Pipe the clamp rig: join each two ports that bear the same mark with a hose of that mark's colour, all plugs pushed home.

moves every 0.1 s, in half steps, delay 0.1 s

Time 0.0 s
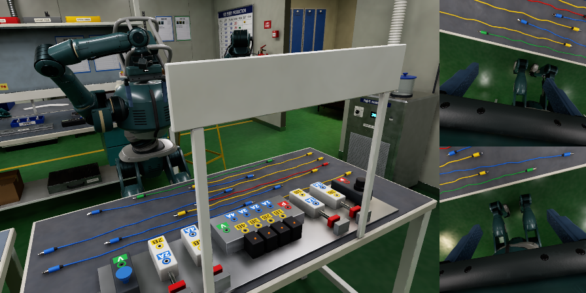C522 R435553492499600501410500456110e361512487 L519557521500600499411500455110e524516596

hold
R500496500 L500496500
R500484500e500484500 L500484500e500484500
R500466500e500466500 L500468500e500466500
R500454500e500456500 L500454500e500456500
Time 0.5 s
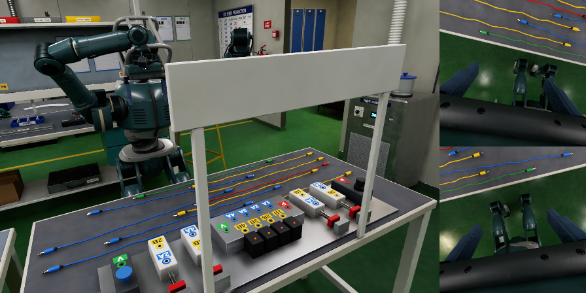C522 R435550492499600501410500456110e361509487 L519553521500600499411500455110e524512596

R500446500e502454501 L500446500e498454499
R500450500e500456502 L500450500e498454499
R500456500e500456500 L500456500e500456500
R500458500e500456500 L500456500e500456500
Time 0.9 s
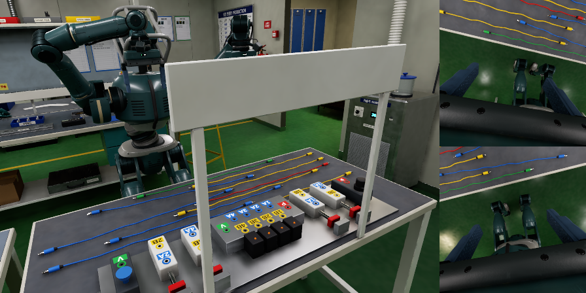C522 R434539492499600500410500456110e362499487 L519543521500600499411500455110e524503595

R500458500e500458500 L500458500e500456500
R500460500e500458500 L500460500e500458500
R500464500e500460498 L500464500e502460501
R500474500e497464497 L500474500e504466501
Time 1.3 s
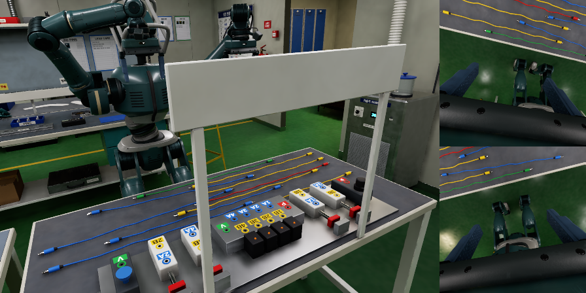C522 R435529492499600501410500456110e362490487 L519533521500600499411500455110e524493595

hold
hold
hold
hold
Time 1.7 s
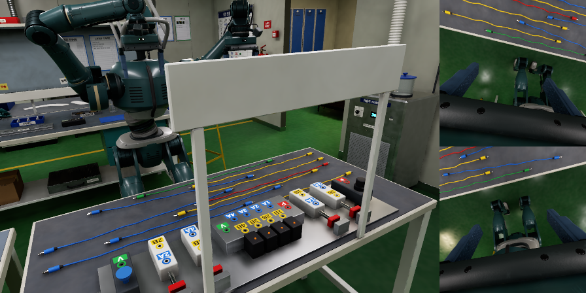C522 R435529492499600501410500456110e361488487 L519533521500600500411500455110e524491596

hold
B501501500
B508505500
B519511500
B532519500
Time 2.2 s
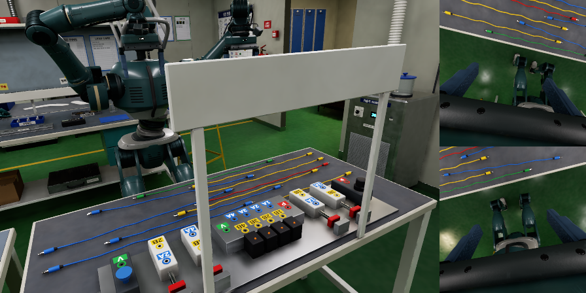C522 R437529490500600500410500456110e365488485 L522532520500600499411500455110e528491593

B542525501
B549529501
B552531501
B551531500
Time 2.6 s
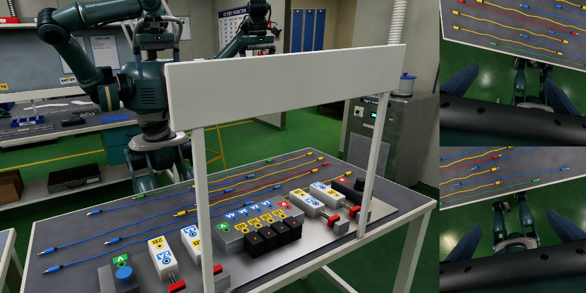C522 R457529477499600500410500456110e384488472 L542533507500600499411500455110e547491581

B547529500
B539524500
B529517500
B516509500
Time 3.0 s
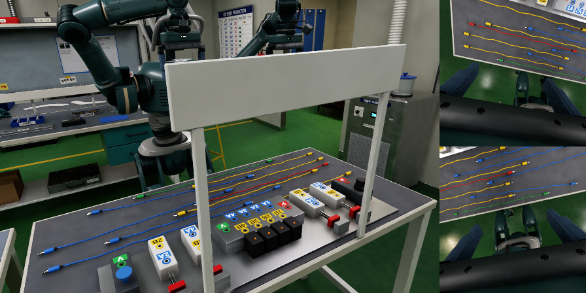C522 R474529467499600501410499456110e401488462 L558533497500600500411500455110e564491570

hold
hold
hold
hold
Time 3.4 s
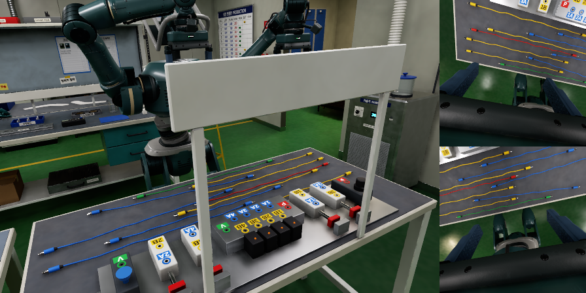C522 R475529466499600500410500456110e402488461 L560532496500600499411500455110e565491570

hold
hold
hold
R502504501507504496460 L503504505500502500460
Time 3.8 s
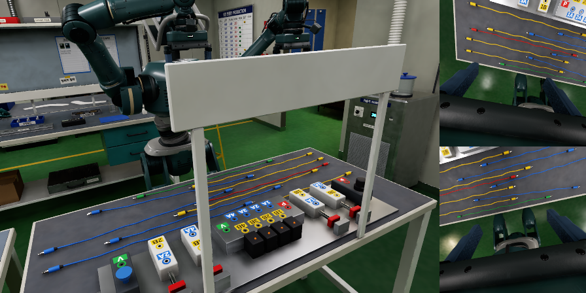C522 R475529466499600500410500456110e402488461 L560533496500600499411500455110e565491570

R509510502515512492460 L508508515500506500460
R516518504525522485460 L512514524500510500460
R522524507536530481460 L514522530500514498460
R531532507547536476460 L519528534500518498460
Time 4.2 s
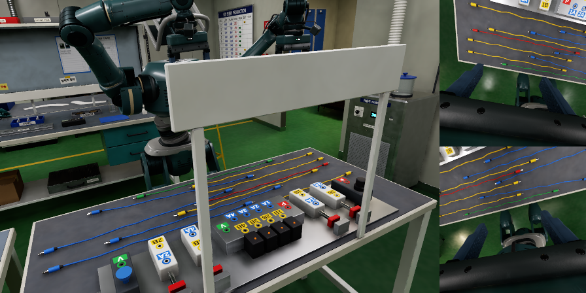C522 R478532467508599514406512467082e399493456 L562535499500600499408500460087e568495574

R537536509555542474460e464554462 L522534540500520498460
R542538510559544473461e460558465 L523538542501520496460
R544540512560544475500 L523538542501520496466
R548538509560546477500 L522540540503520495500
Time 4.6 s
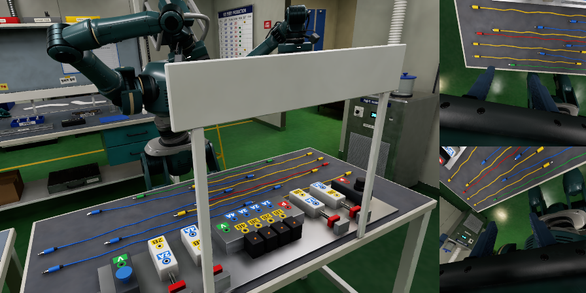C522 R487541469539579547408537512042e392505448 L567543509503600499403503475046e572504583

R549536506560546477500 L522542538503520495500
R549532506559548479500 L519542536505520495500
R549528504557550481500 L519542536505520497500
R549526498556552484500e481550488 L519542534507522496500
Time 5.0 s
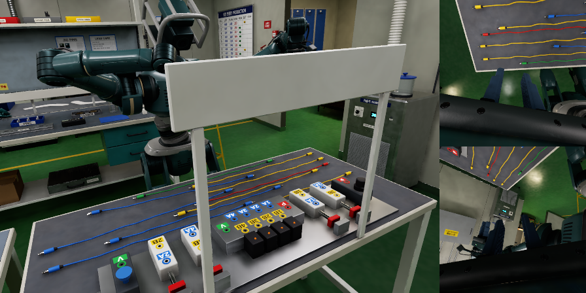C522 R498548470567548556427534559030e386520443 L572552517506600501401506490030e576514589

R548526494555554488500 L519544534507522494500
R544524487554558493500 L519542534509522494500
R539524482553560497500 L519542534509524494500
R533526477552560501500 L517540535509524494500
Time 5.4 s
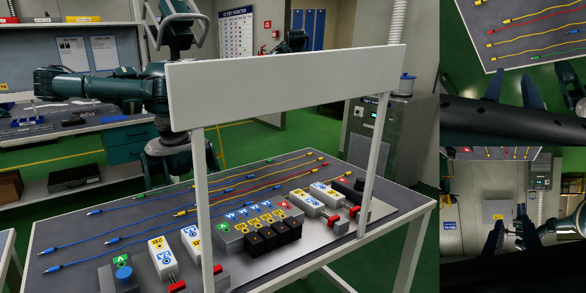C522 R506552469588526541455511589030e384528441 L576560523510599504401510505030e579526593

R529530476549558506500 L517540533511524493500
R520528481537548507500 L515532525509520494500
R513522484527536508500 L511522518507514496500
R507520486523530509500 L508516516507510496500
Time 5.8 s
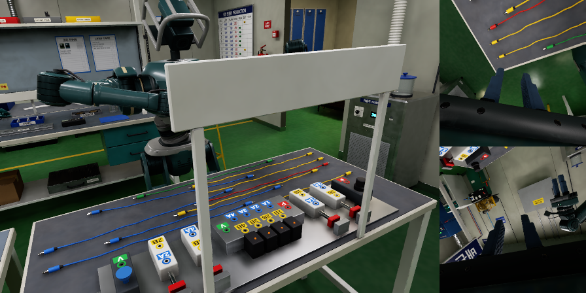C522 R511558465597522512492480598030e388527440 L579568529516598508403514521030e580538596

R507520488523528509500 L508518515507512496500e500520508
R504520491520526507500 L507516513505512497500e498506509
R502518493517524508500 L509514510505512497500e497496511
R500518494517522508500 L507516513505510497500e494488516
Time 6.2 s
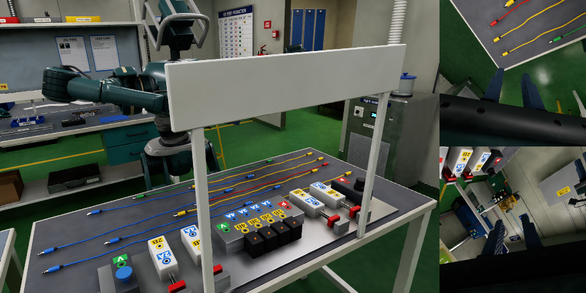C522 R513563462596527495515464592030e393525440 L581572532520597512406515531030e579540597

R500520494517522510500 L508516515505510497500e490482517
R499522494517522510500e522496499 L507514513505510497500e488474519
R497526495520528514500e531494498 L510520516508512498500
R492540494530544519500e554484501 L514528521511518495500
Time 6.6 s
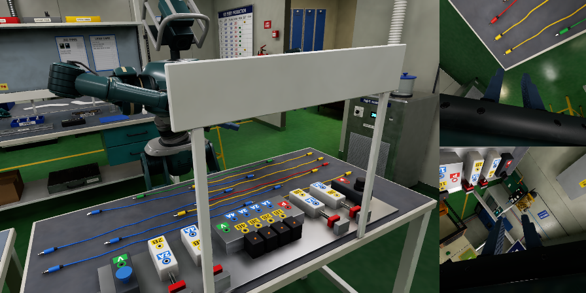C522 R513567461593535485531455584030e398523440 L582575535522596514409516538030e577535601

R485552498537556526500e571474505 L519536526515524494500
R478558501538562530500e581474509 L519540528515524494500
R471558507534564530500e586478513 L518542524517524494500
R466556513529564532500 L517544520516524492500
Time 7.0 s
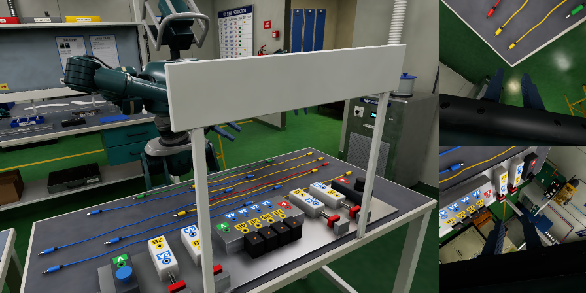C522 R509578461572558463568446550030e414518441 L586582540529594520417515553030e574528604

R461554518525566533500 L519548518516524492500
R459554525523568533500 L518550514517522494500
R454556530518570532500 L515552509519520493500
R453556535514570532500 L512556505518520491500
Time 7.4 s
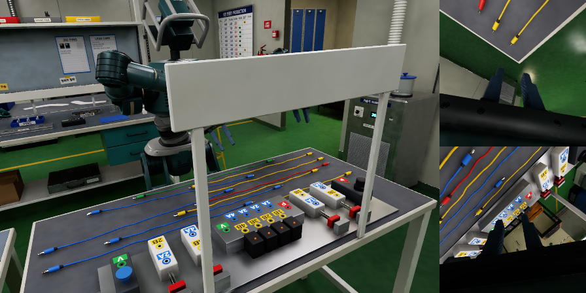C522 R499591466528581448593464494030e434520446 L591594543539588527429510570030e576531602

R452558537510570532500e586534532 L509562504516520492500
R449560542506572533500e583544535 L509564502516520492500
R447568544502572532500e574560533 L506566499516520490500
R448576546500570533500e566574533 L501568498516522490500
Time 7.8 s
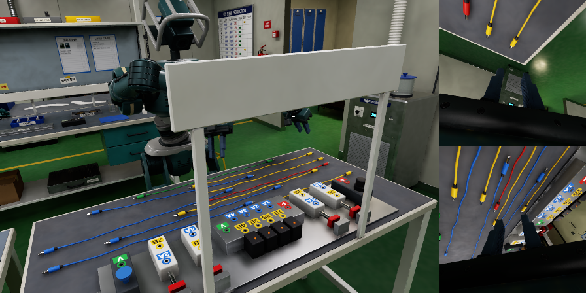C522 R489604475480584450582487445030e451529453 L593608544549581531441505581030e579542597

R450580546498566532500e553578530 L501566498516520488500
R453576543495560528500 L500560498514518488500
R461566535495548522500 L498548499510516491500
R471548524496534516500 L498532499507512494500
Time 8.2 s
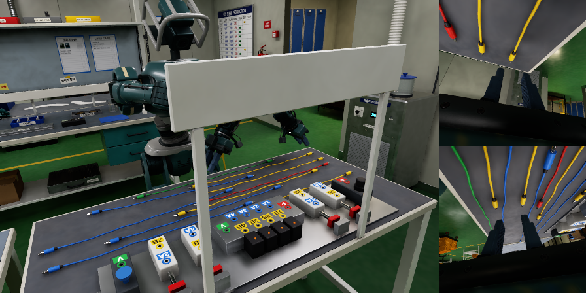C522 R479620484444575465552499415030e460545458 L593621543560574532453501588030e580555594

R483528513496518509500 L500518498503508495500
R493512506499508502500 L500508500501504498500
R499502502500502500500 L500502500
hold
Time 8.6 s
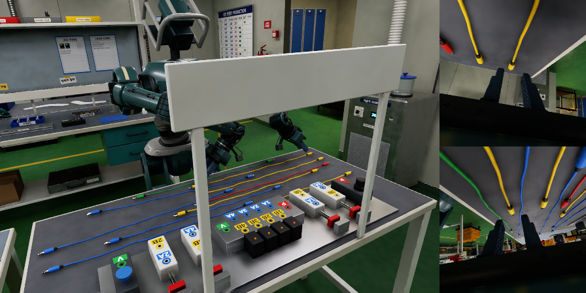C522 R477624486438572469544500410030e461549459 L592623543562572531456500590030e580558594

hold
R495504497500500500491 L509504504500500500491
R488510495 L516510506
R481516490 L525516510
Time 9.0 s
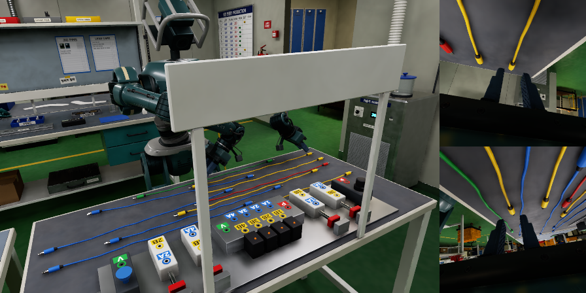C522 R475625485437572469544500410021e460550458 L594624544562572531456500590021e580557594

R479520489 L530520513
R479522491502498500500 L528522514
R484522494 L521522509
R491522496 L512520505
